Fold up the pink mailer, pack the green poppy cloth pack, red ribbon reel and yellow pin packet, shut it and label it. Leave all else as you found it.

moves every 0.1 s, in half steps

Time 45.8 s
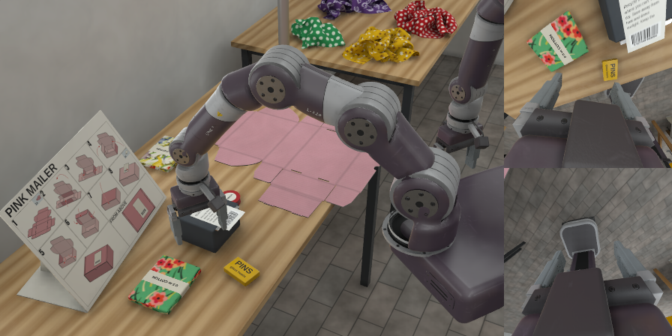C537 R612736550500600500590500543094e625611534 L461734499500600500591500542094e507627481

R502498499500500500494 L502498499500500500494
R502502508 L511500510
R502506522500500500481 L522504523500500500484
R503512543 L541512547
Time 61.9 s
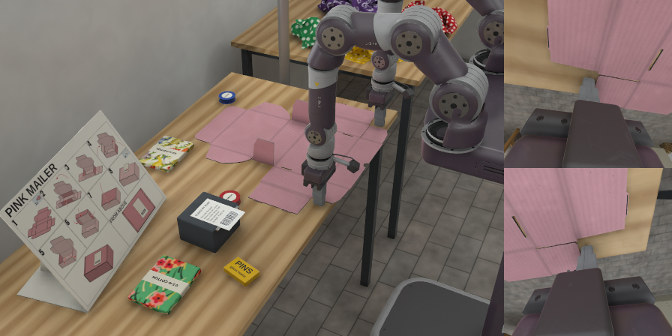C537 R587771657500600500550500587000e595643652 L533771564500600500550500587000e542644560

R500508500
Re496504501 Le507508496
hold
hold
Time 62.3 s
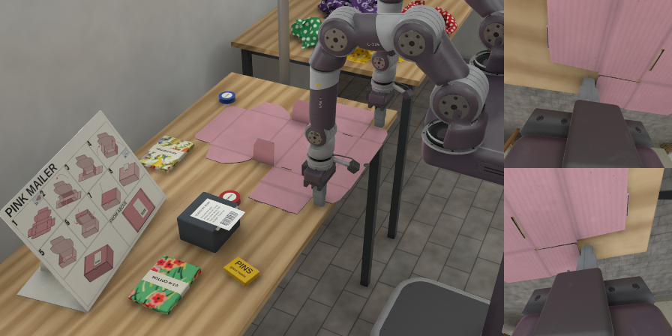C537 R587771657500600500550500587000e595644652 L533771564500600500550500587000e543644560

R499500496 L503502503
R498500492 L504500507
R495498489 L507500511
R495498487 L509498510502500499500
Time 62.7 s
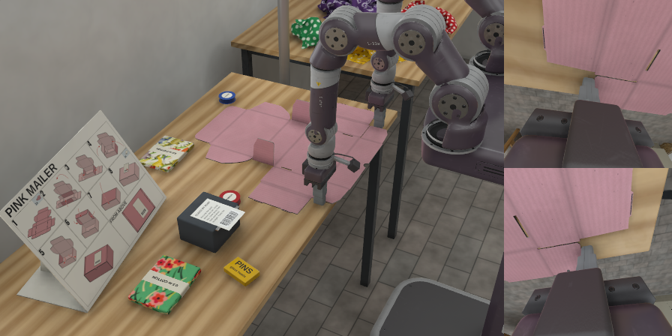C537 R586771656500600500550500587000e594644651 L533771566500600500550500586000e544644561

Re484498500 L508498506
R498498494e485498504
hold
R497498497500500500500
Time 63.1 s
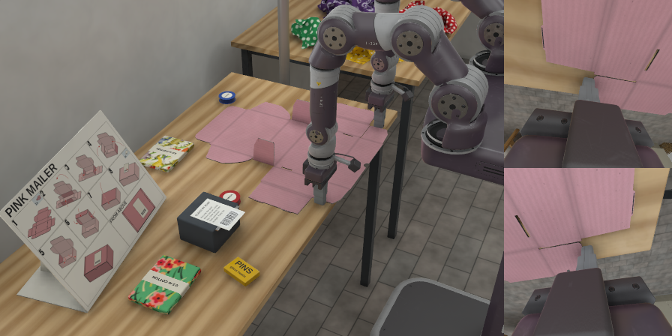C537 R586771655500600501550499586000e592644652 L533771566500600500550500587000e543644561

hold
hold
hold
L503490505
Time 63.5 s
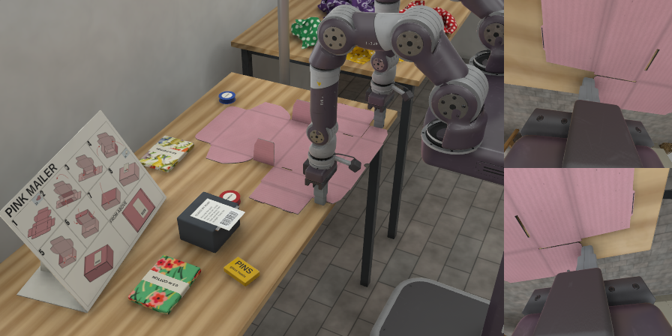C537 R586771655500600501550499586000e592644652 L534771566500600500550500587000e543644561

L504480507
R498498499 L504472509
L507470511
L507466513
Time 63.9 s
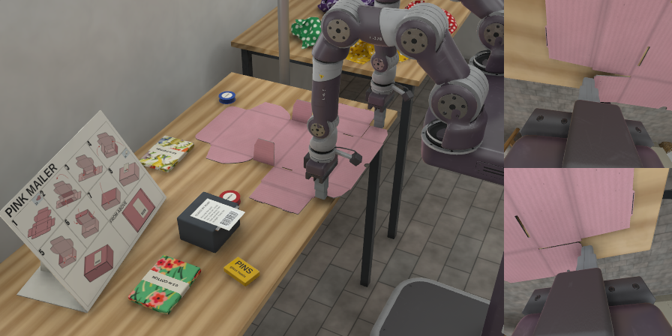C537 R586771655500600501550499586000e592644652 L534766566500600500550500587000e545640561

L508466516
L511466520505500497500e519474501
Re499500498 L514468523511500493500e524478490
L518468530516502490500
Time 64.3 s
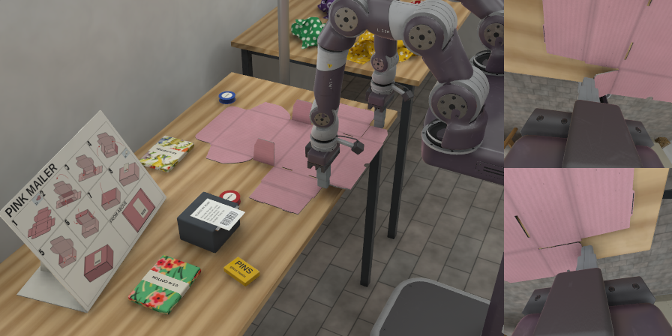C537 R586771656500600501550499586000e592644652 L536758570502600504550496586000e549634561

L522470536522502488500
L528474546522500488500
L532482554520500489500
L536494561
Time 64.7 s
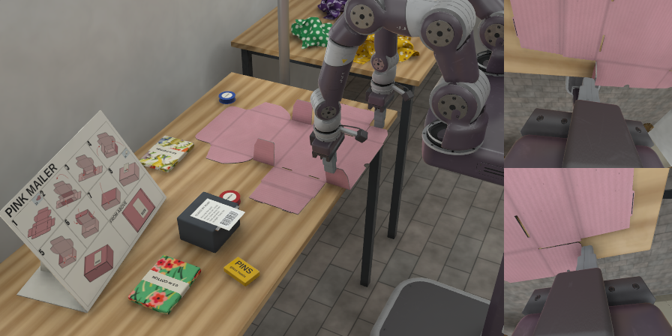C537 R586771655500600501550500586000e592644652 L542753580510598517549481585000e556631557

L537506565
L539516562493500504500
L535528557484500510500
L525534541482500511500
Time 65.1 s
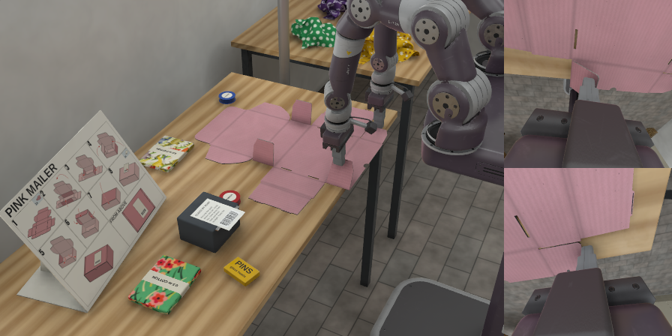C537 R586771655500600500550500587000e592644652 L549758592505599509550490586000e560633570

L514532523486500510500
L507530513487500507500
L506530509489500507500
L506534509
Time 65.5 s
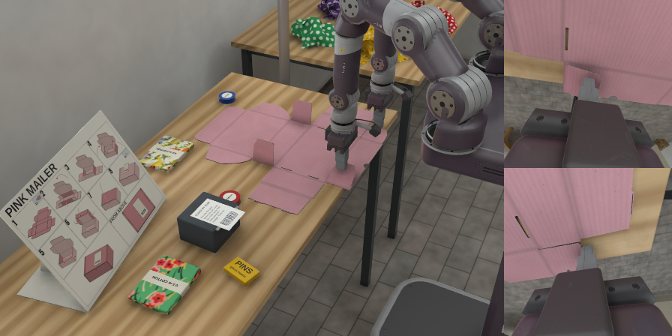C537 R586771655500600500550500587000e592643652 L551765595501600500551499586000e558638585

L504532507
R499498496 L503524503
R498498492 L501514502
hold
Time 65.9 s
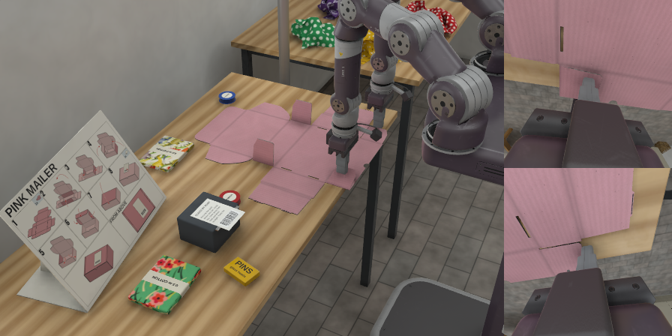C537 R586771655500600501550500586000e592643652 L551768595500600500551500586000e557641589

hold
hold
R497490495
R496480493
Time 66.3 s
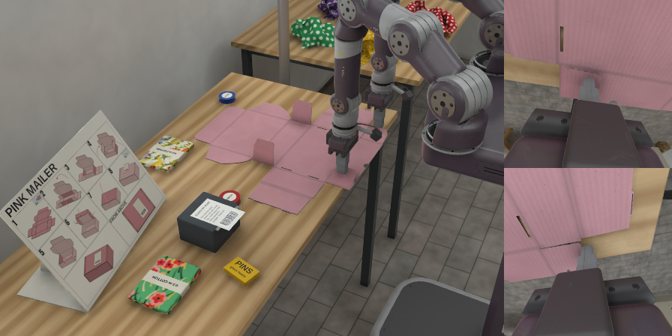C537 R586770655500600501550500586000e592643651 L551768595500600500551500586000e557641589

R496472491
R495470489
R492466486e499468488 Le501514504
R490466484
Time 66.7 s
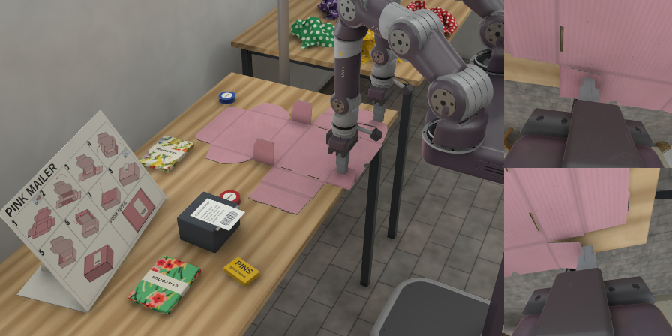C537 R585763654499600501550500586000e592637650 L551768595500600500551500586000e557641589

R488470485496500501500e521478476
R489478482492500502500e545490468
R489480482491500504500
R486480479487500507500
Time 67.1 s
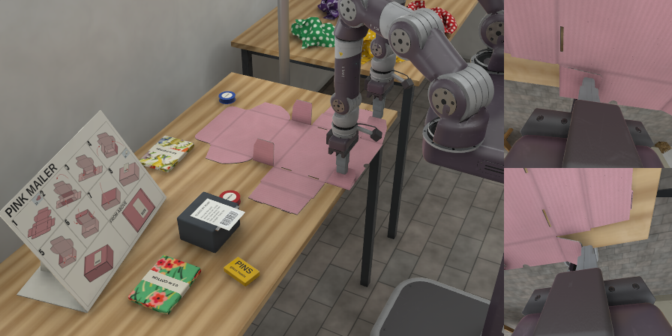C537 R584759651498600497551504586000e598634645 L551768595499600500551500586000e557641589

R482476470484500508500
R475476459480500511500
R469478450481500513500
R465488443486500510500
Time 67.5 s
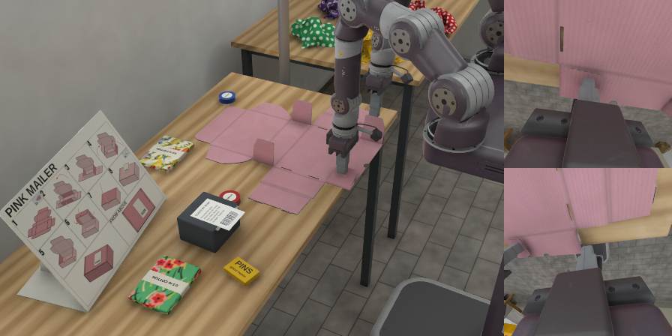C537 R579753643490598485550518585000e605631641 L551768595499600500551500586000e557642589

R461500436
R460518434501498498500
R461536438512498491500
R469536450518500489500
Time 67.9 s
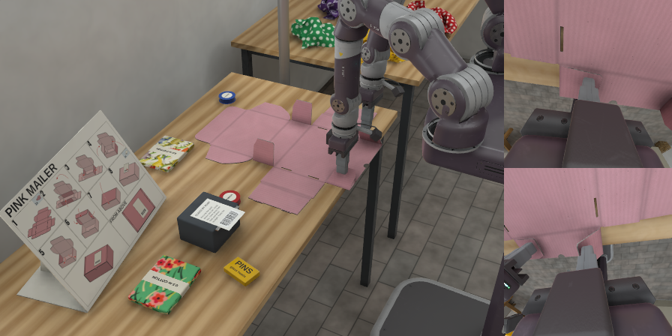C537 R571757630494599489550512586000e597633632 L551768595500600500551500586000e557641589

R481536468518500491500
R489534482514500492500
R493534489513500493500
R493534489
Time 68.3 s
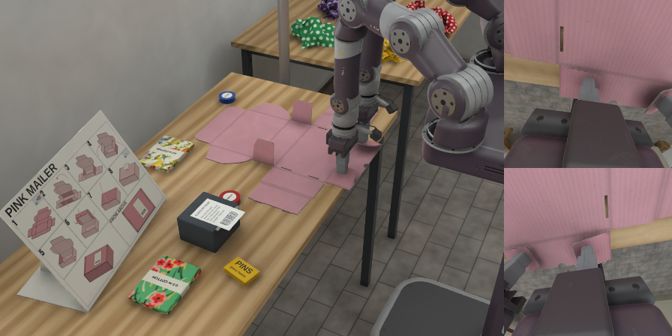C537 R569765626500600499550501587000e582637626 L551768595500600500551500586000e557641589

R493534489504500499500e480532487
R495508497e500512492 L499498498
R502474506e512478499 L497478495e504480484
R503436520 L486442487e506448466
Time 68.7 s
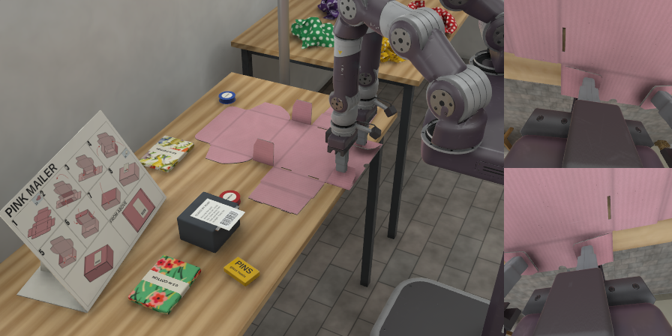C537 R568766626500600500550500587000e581639624 L551767595500600500551500586000e557640587

R502410532502500499510 L472408480501500502510
R496404557500500500507 L450398474500500500507
R488414580498500501518 L425408472500498500515
R483440602 L402434465501500498500
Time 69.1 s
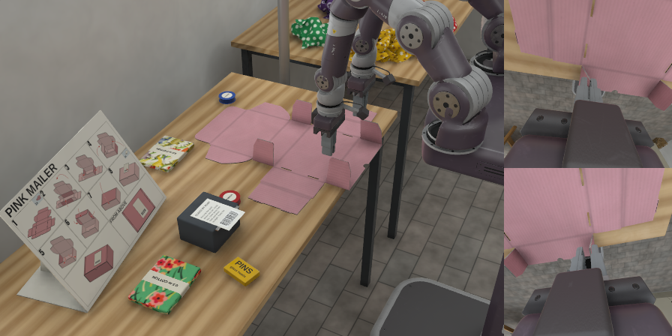C537 R567745640499600499550501587027e590624631 L538746590500600501550499586021e557624575

R486470615496500501538 L391466456503500497540
R493496624495500503500 L388494444503500497527
R501514624493500504521 L391512437505500497528
R510532611497500503500 L407530437
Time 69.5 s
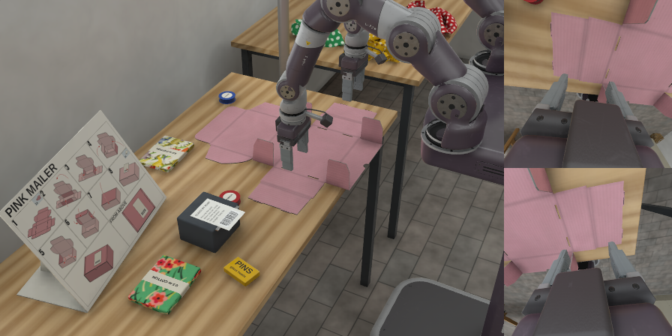C537 R565746665497600494550506586074e596626647 L515746578504600505551493586074e545626562

R516546593499500502506 L424544439502500501506
R517544566 L448542451501500502500
R512530540 L471530468
R507514519 L487514483
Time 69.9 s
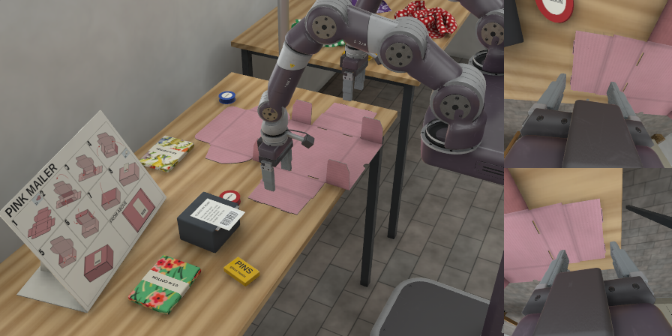C537 R568753677497600494550507586081e597635658 L506753571504600506551493586080e536635556

R504504507
hold
hold
hold
hold
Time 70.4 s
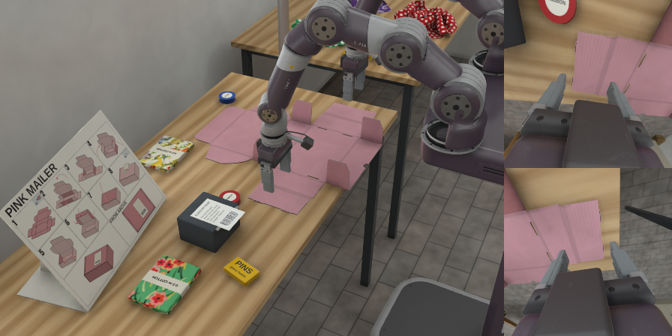C537 R568754678497600494550507586081e597635659 L505754570503600506551493586080e536635555

R501516498 L502516499
R501532498 L502532501
R499548498 L501548504
R498554499 L499554504
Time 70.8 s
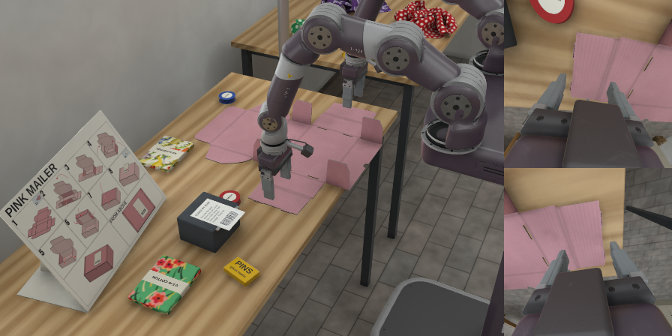C537 R568762678497600494550507586081e595641660 L505762570504600506551493586080e534641556

R499544498 L501544502
R499530498 L502530499
R502520499 L502520499
R502516499 L502516499
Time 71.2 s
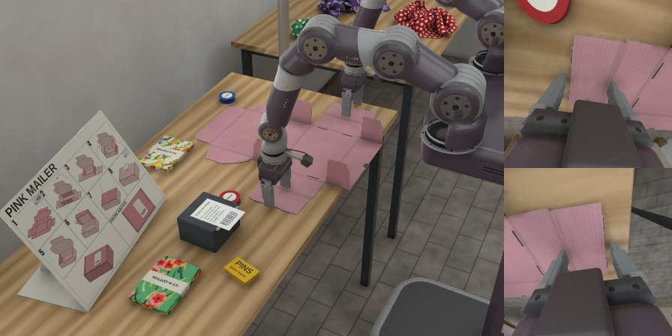C537 R567768678497600494550507586081e593647661 L505768571503600506551494586080e532647557

R501514498 L502514499
R501512498 L502514499
R502506499
R500504500
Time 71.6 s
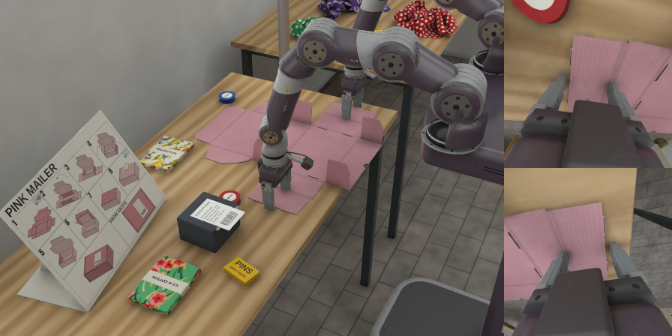C537 R567770677497600495550506586080e593649662 L505770571503600505551494586080e531649558

hold
hold
R499500496 L503500505
R496498491 L506498509
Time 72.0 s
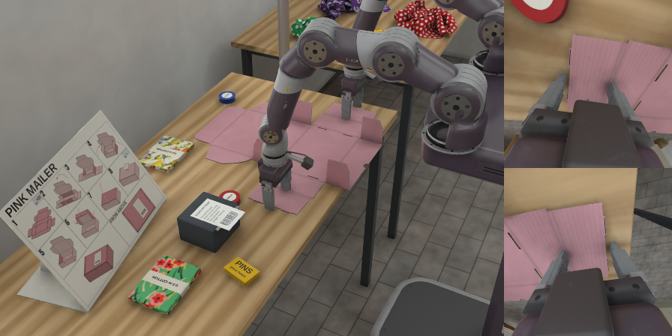C537 R567770677497600495550506586081e593649661 L505770571503600505550494586080e531649558

R495498489 L509498510
R495498489 L508498508
L506498507
hold
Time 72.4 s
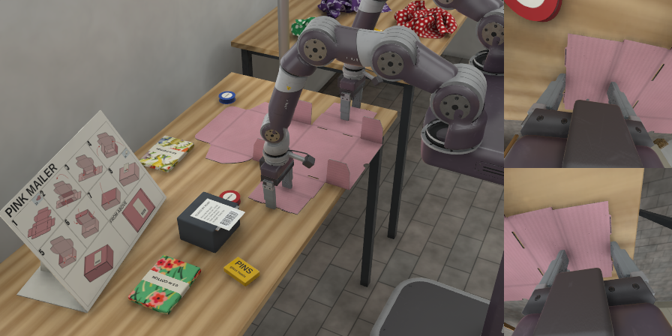C537 R566770676497600495550506586082e592649660 L506770572503600505550494586081e532649559

R499498496
hold
R499496496 L502496501
R500486494 L505486503
R500472492 L505472505
R497462488 L508462508
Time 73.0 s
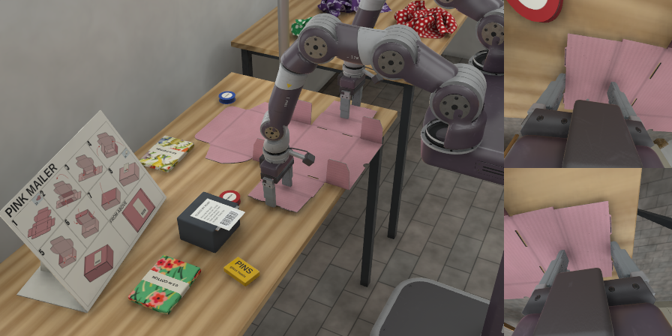C537 R566768676497600495550506586082e592647660 L506768573503600505550494586081e533647559

R494456483 L512456515
R490456476 L516454523
R486458471 L520456528503500497500
R480464464 L523462533
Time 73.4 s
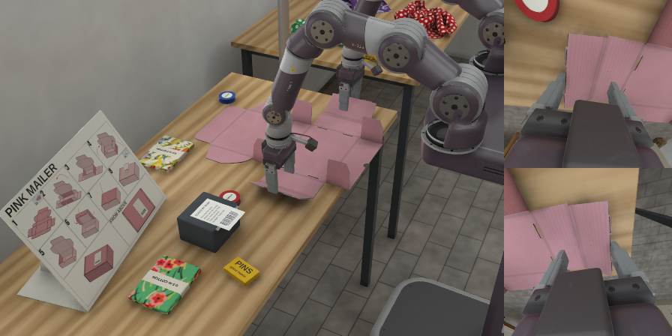C537 R564758672497600496550505586082e593639656 L508758576502600505550495586082e536639561

R476468457 L526468539
R475476451 L530478546
R476482455495500503500 L528482544
R491478482493500504500 L512478515507500496500
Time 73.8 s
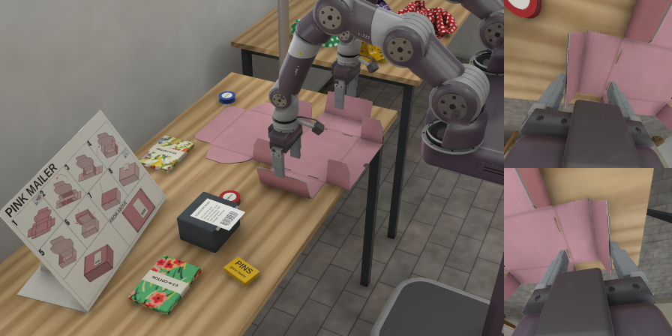C537 R559752664497600496550505586081e591634649 L513752584503600505550495586080e541634565

R513474517489500505479 L491472480509500494480
R535488557489500507500 L466488439511500493500
R549510578491500506500 L456512418509500496500
R537516556495500503500 L468516440505500497500
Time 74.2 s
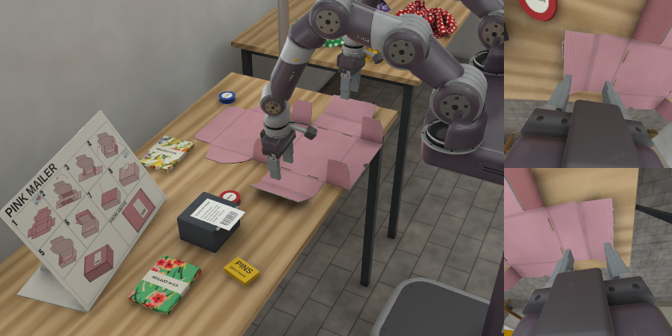C537 R565751674494599489550513586060e597634657 L507751574507599511550487586060e537633556

R514506523 L488506476
hold
hold
hold
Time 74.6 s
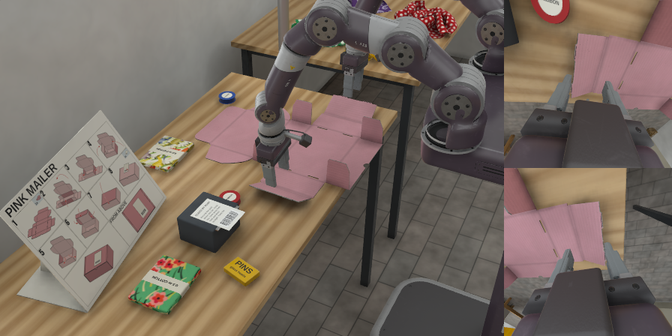C537 R567752677493599488550514586060e599635660 L506752571507599512550486585060e536635553

hold
hold
R506530509497500503500 L499548498504500499500
R510558514495500503500 L497590495507500496500
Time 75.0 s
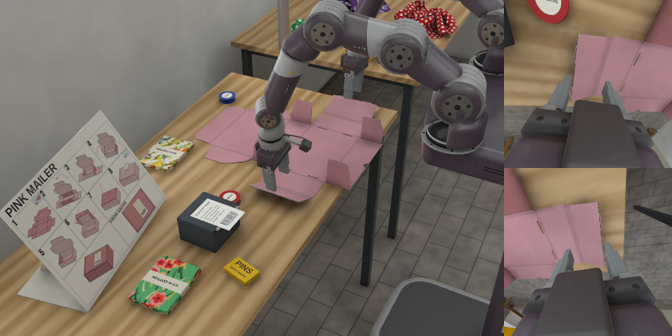C537 R568756678492599487550516585060e599637661 L506758571508599513550484585060e534638553

R506568509495500503500 L497572497
R499554496 L500524500
R490516478502500499500 L512486515499500504500
R484478463504500499486 L524472531497500503484
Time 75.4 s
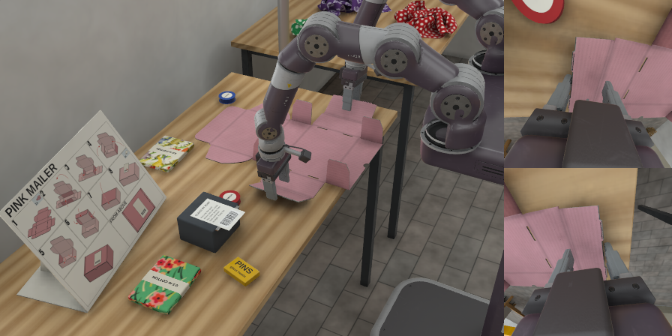C537 R566763676492599486550516585056e596645663 L506762573508599514550484585061e532644554

R482466463504500499500 L523472531
R486474469502500499484 L517480525500500500477
R485482475 L514486521
R488488476500500500482 L514488521500500500483
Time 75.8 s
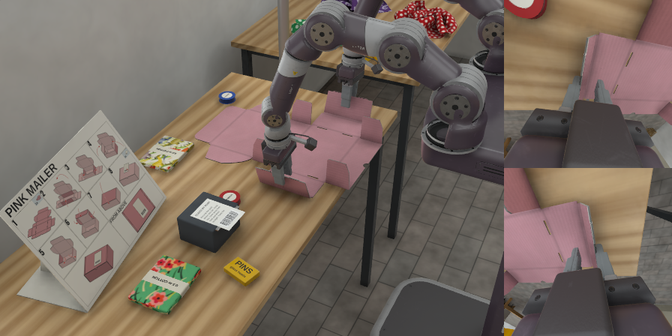C537 R563758670492599487550515585017e594640658 L510758579508599513550485585017e535640558

R494496485507500494500 L509496512493500504500
R501502496514500490487 L502502501484500510486
R501502498518500489500 L502502501482500511500
R498500492514500492500 L506500507486500508500
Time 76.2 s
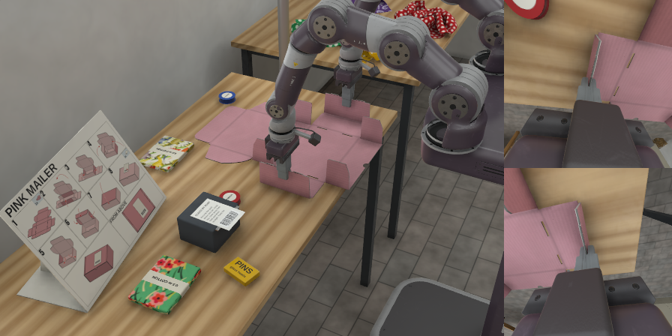C537 R562758669499600498550502586002e591639653 L510758579501600502550498586002e538638563

R498500492507500496500 L505500505493500504500
R499500496502500499500 L503500503
L502500501502500499500
L502500501
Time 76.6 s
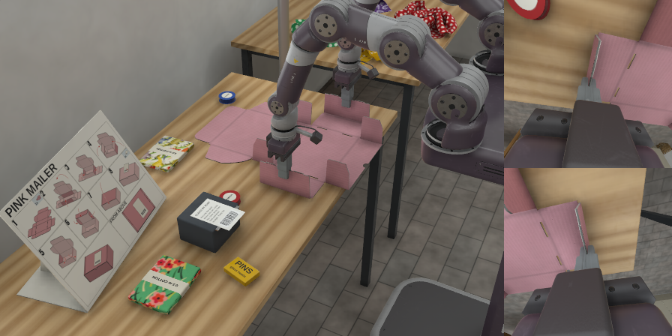C537 R562758668501600501550499586002e590639651 L510758580500600499551501586002e539638565

hold
R499496496 L503496503
R496474493500500500500 L506474507500500500500
R492448486504500499500 L510448514497500503500
